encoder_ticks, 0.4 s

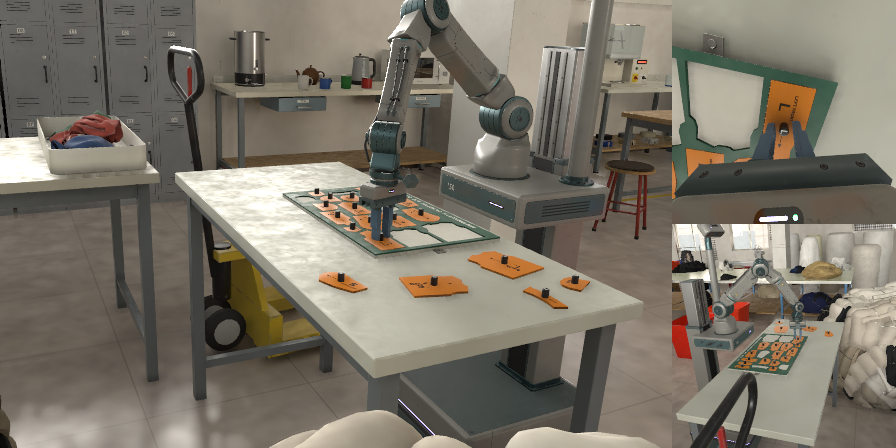R joints 2 43 27 109 -33 36 -61, 522 156 850, 0 0 -100, 96 29 0, 24. Torso joints 535. Base. Camera 1275 1430 1329, -43 -85 -30, -90 44 4
2072,2542,2357,3283,1675,2457,1353,24,535,0,0,2048

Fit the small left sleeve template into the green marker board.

2074,2530,2376,3255,1690,2505,1332,32,535,0,0,2048
